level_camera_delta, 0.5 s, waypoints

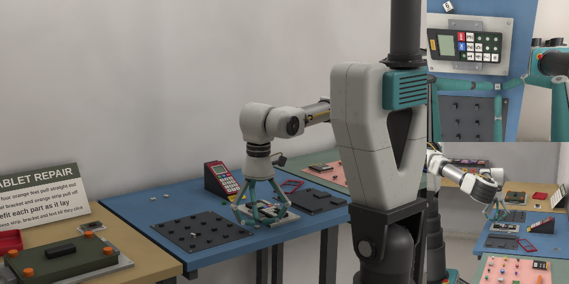R 107 617 1415, 0 100 0, 13 0 -99, 21, tips 0 -17 168, 15 9 168, -14 9 168. Base. Camera 608, 0 26 97, 100 1 0

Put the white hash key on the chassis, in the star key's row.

R500498499500496500500t500500500i500500500m500500500 B500500500
